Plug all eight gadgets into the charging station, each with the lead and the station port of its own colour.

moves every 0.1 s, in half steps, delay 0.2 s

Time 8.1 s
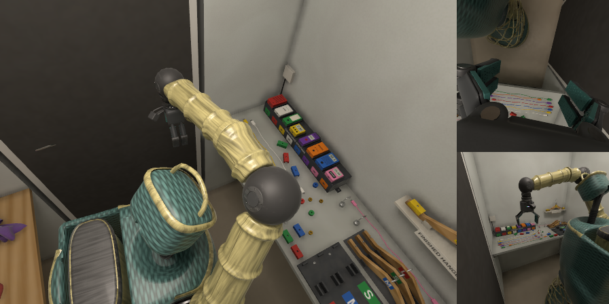C554 R465700414500600500466500594112e529624315

hold
B500500502
B499500508
B498500517
B497500525
R497500500 B496500533
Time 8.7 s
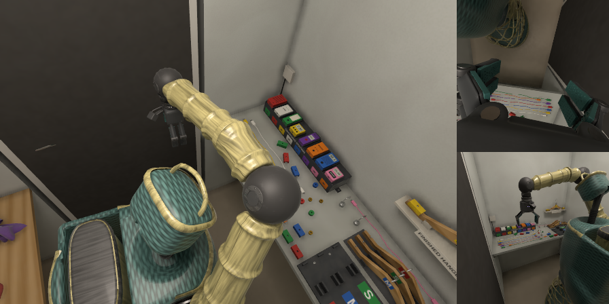C554 R463700414500600500465500594112e529624315

B496500541
B495500548
B494500554
B493500560
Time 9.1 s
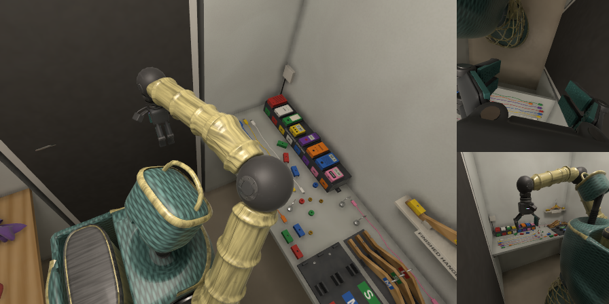C554 R449700413500600500455500589112e526624322

B492500567
R497500500 B492499571
B492499576
B491499579
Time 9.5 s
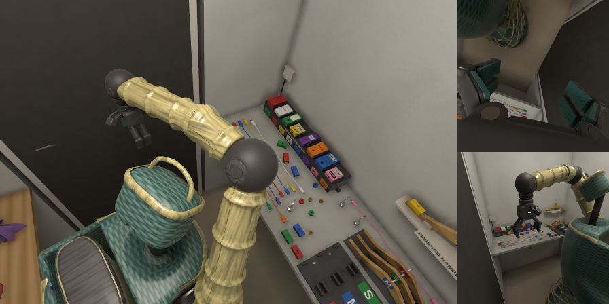C554 R427700409500600500439501579112e520624332

B490499581
B490499583
B491499583
B491499584
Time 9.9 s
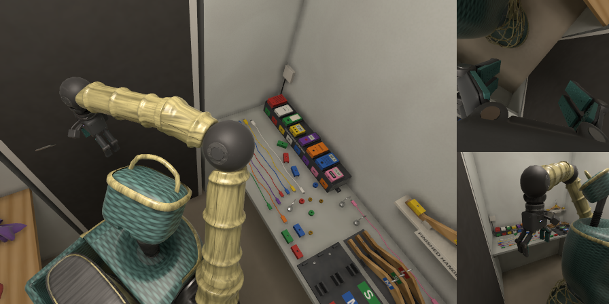C554 R399700396501600500422501563112e508624344

B491499583
B491499581
B491499579
B491499576
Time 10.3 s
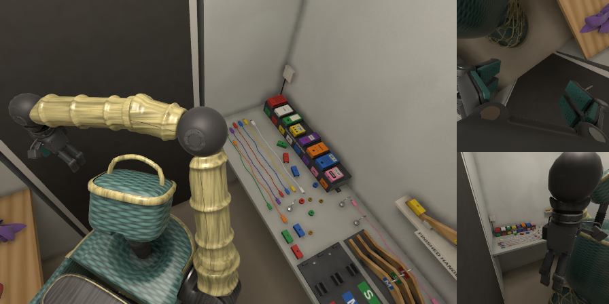C554 R374700377501600500409501541112e493624354

B492499571
B493499566
B493499561
B494499554
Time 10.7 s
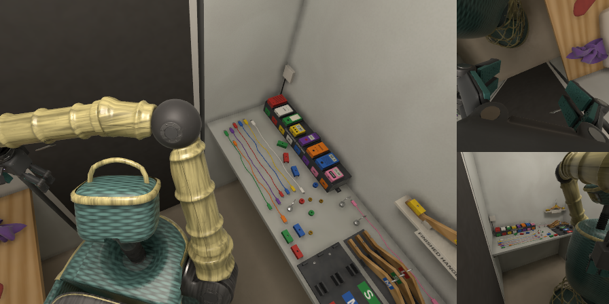C554 R357700355501600500402501520112e477624359

B495500547
R502500501 B495500541
B496500534
B497500526
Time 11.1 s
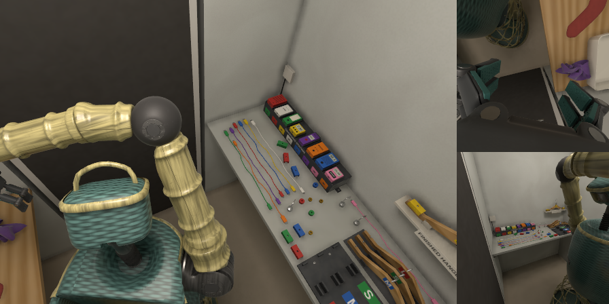C554 R348700338501600500400501505112e466624360

R502500501 B498500517
B499500509
hold
hold
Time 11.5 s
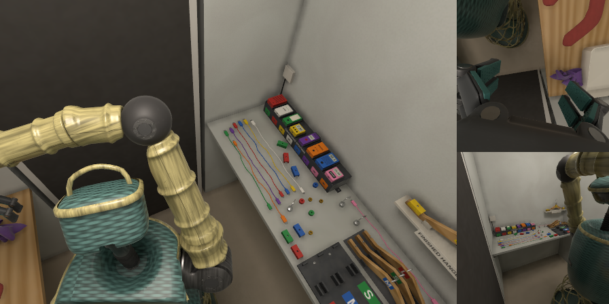C554 R345700330501600500400501498112e460624360

hold
R500496500
R500486500e500486500
R500472500e500470500
R500460500e500458500
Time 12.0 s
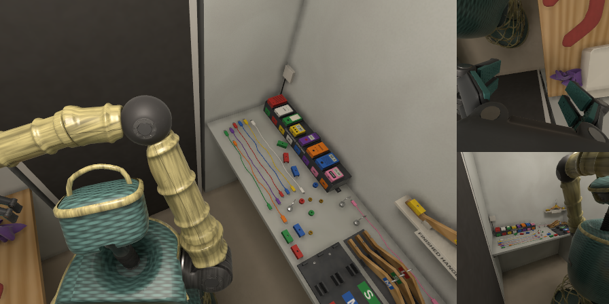C554 R345700330501600500400501498112e460624360

R500452500e500456500
R500444500e501456498
R500450500e501458498
R501460498e500460500
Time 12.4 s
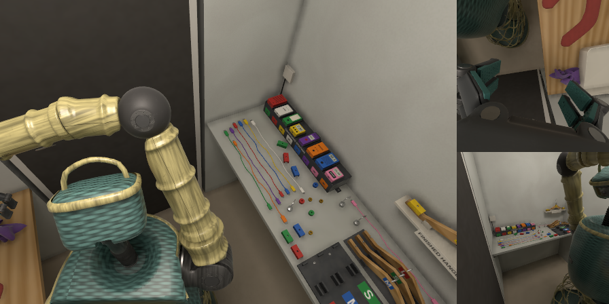C554 R345692330501600500400501498112e460617360

R500462500e499460502
R500460500e499458502
R500458500e500456500
R500456500e500458500
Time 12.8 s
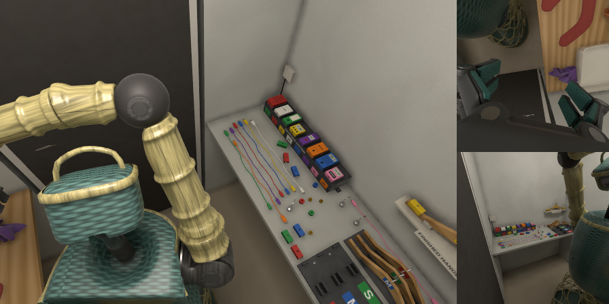C554 R345682330500600500400500498112e460608360

R500458500e500458500
R500460500e500458500
R500460500e498458499
R500464500e498460499
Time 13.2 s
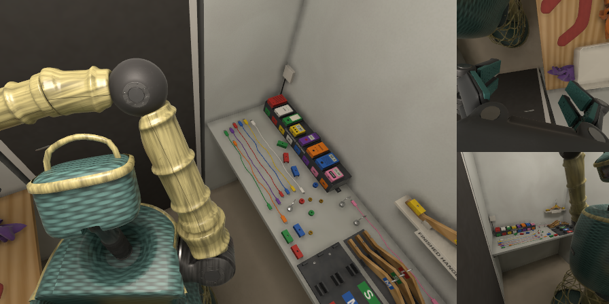C554 R345673330500600500400500498112e460599360

R500476500e497464500
R500490500
hold
hold
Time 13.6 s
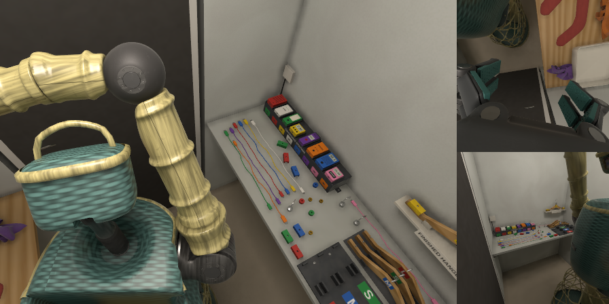C554 R345665330501600500400501498112e460590360

hold
hold
hold
R500500503
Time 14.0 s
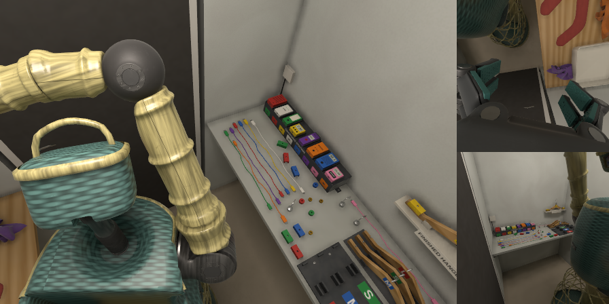C554 R345665330500600500400500498112e460589360

R499500510503504503500
R499498523506508505500
R500498537508512509500e520494504
R499496551511514515500e529494506
R500494565514518517500e536490504
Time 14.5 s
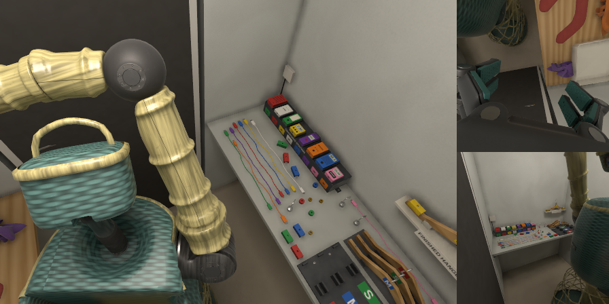C554 R345665333499600502400499501112e461589360

R502492575516520519500e541488501
R505490583517522523500e547486500
R508486593518524526500e555486500
R513480603518526528500e561484499
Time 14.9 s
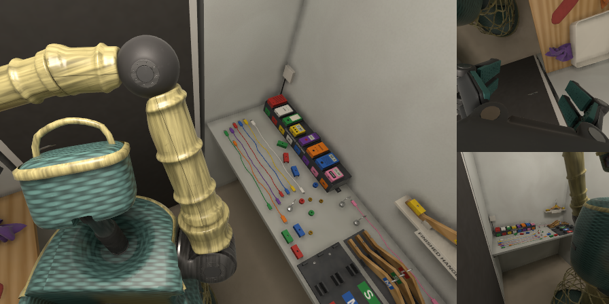C554 R345664346488599512402486512112e468587361

R519474611520526532500e569486499
R525472613520526535500e575486498
R532468614519524537500e579488496
R538464613517522538500e582490493
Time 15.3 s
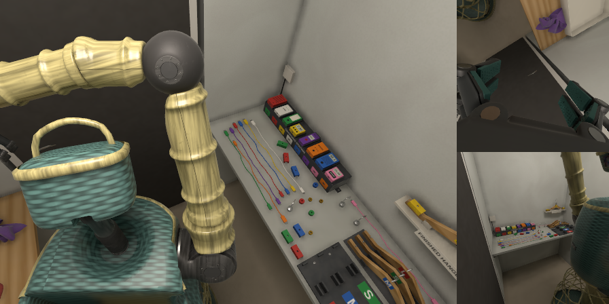C554 R347661368472592528411464527112e481584361

R546464610516520537500e586492492
R554464606515516539500e589494491
R560464596512514539500e593496490
R567468585507510538500
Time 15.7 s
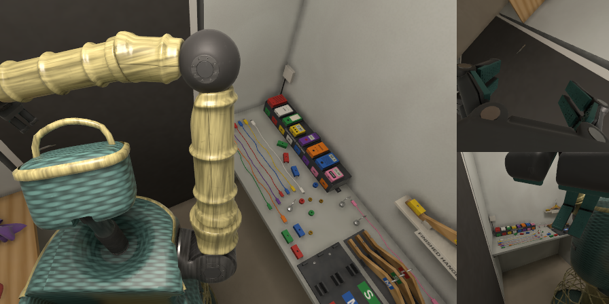C554 R355654392455577545429438535112e498583361

R571472574505506538500
R575480561501502535500
R576488549498500533500e594510482
R578496538495498530500e591512480
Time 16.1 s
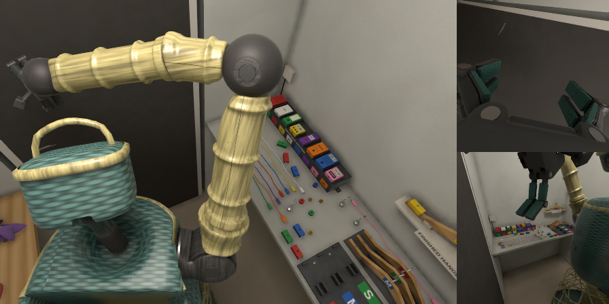C554 R369647411439559553453419535112e519583360

R577502523492494528500e588518483
R575510511491492523500e587522484
R575520501486490520500e582524483
R573526491484488518500e578526482
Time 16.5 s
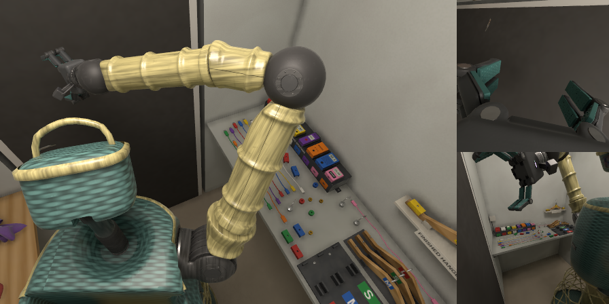C554 R385646419426545550472412537112e539586356

R570530483484488515500e574526481
R565534476482486511500
R559536471481486510500
R553536469481486507500e552522479
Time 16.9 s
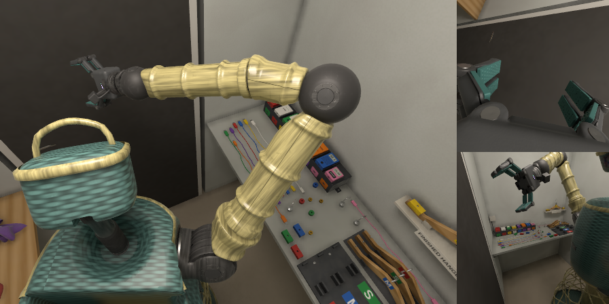C554 R401651418416538539481412545112e557592354

R550534469482488506500
R544534467483488504500
R538532467485488503500e533514483
R532526472486490501500e526510485
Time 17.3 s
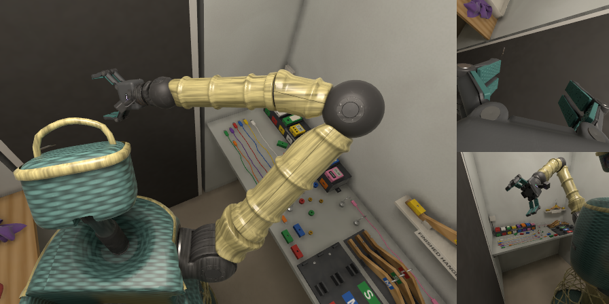C554 R414658411410536525482418554112e570599351

R526522475487492500500e522510487
R520518480490494499500
R513512485494496500500
R505508491497496500500
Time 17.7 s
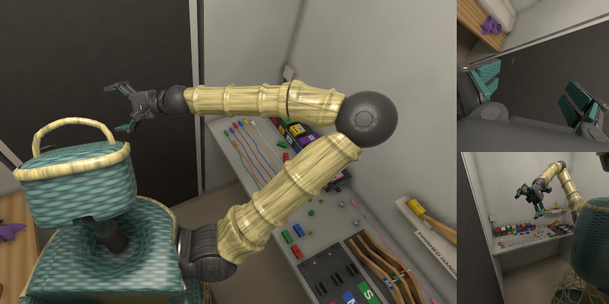C554 R422664405408537515479424561112e577603348

R501504498498498499500
hold
hold
R498500499
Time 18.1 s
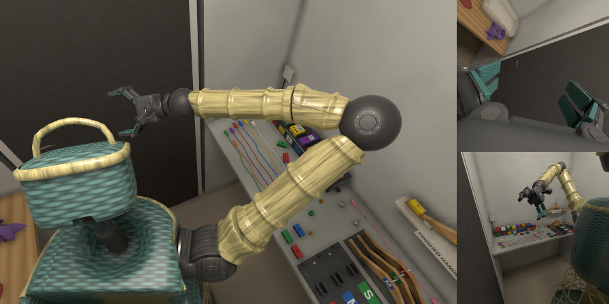C554 R424666403408537511478426563112e579604347

R503502500
R526514509500500497500
R554528520500502494500
R573538525502504488500
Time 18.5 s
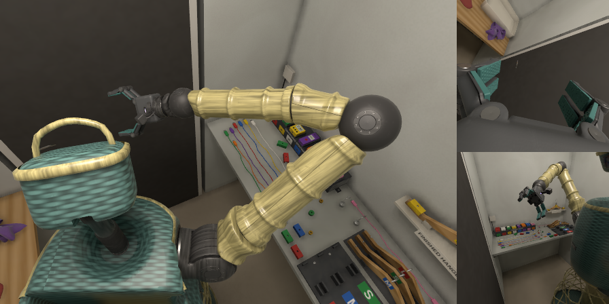C554 R424666403408537511478426563112e579603347

R577540526501506483500e498480441
R572538527500506479500e514498459
R567538526500506479500e532522480
R570538528498506480500e542534488
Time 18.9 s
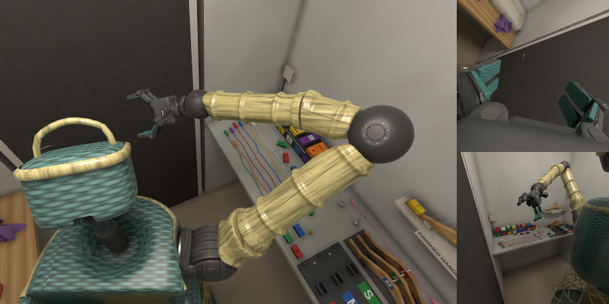C554 R438674408411543514474427563112e581602338

R576540528500506479500e545538491
R578542529499508476500e545540491
R582544530498508475500e545542491
R588546533497508476500e542542491
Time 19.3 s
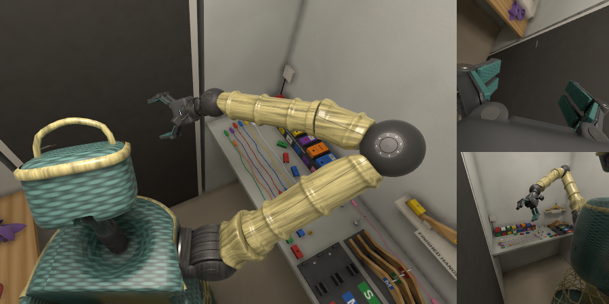C554 R453682413419556517467432565112e590610335

R592548534497508476500e536540491
R592550534496508473500e532536493
R591550532495508472500e525530495
R588550533494508474500e518522497
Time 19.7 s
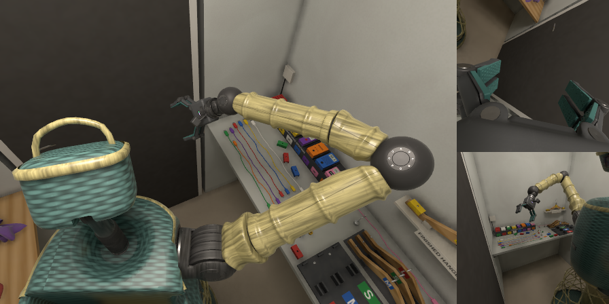C554 R472692420430568519459439568112e600620333

R588552533494508474500e510512498
R588554533494508474500e503502500
R586554531494508474500e508512506
R588556530492508475500e524540515
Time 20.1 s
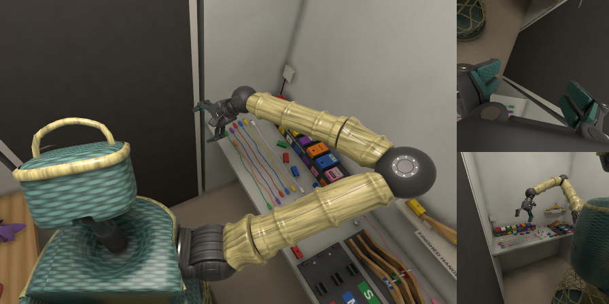C554 R491703427444581520453450573112e606626333

R588558530492508475500e534562521
R586560531492508475500e536572528
R583562531491508477500e534574528
R582562530489508475500e521554528
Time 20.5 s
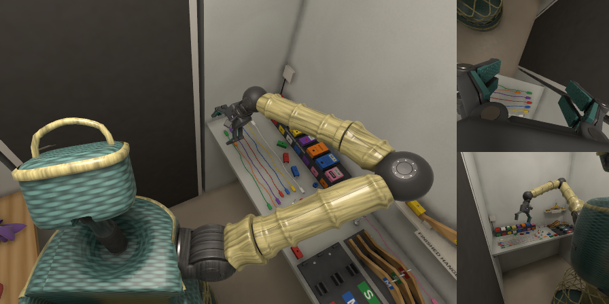C554 R510715433460590517450463578112e611635335

R582564527489508475500e502520525
R579564528489508475500e490494528
R577566526488508477500
R576568528488508477500
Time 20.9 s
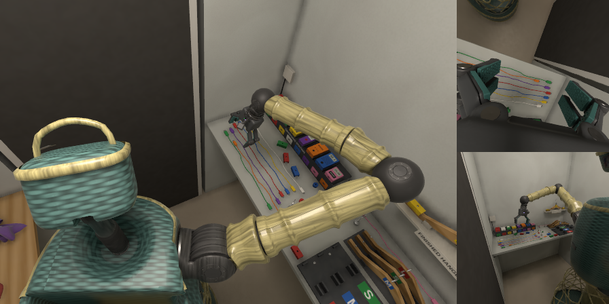C554 R529729440477596512449477583112e615647341

R576570528488508480500e479488540
R575570527488506480500e481496544
R564562520492504485500e487504537
R548548517495502490500e495506525
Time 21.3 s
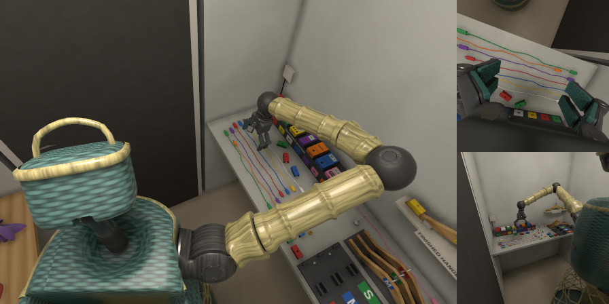C554 R545743445492600504452492587112e612644348

R531530510
R513514506
R503502503
hold
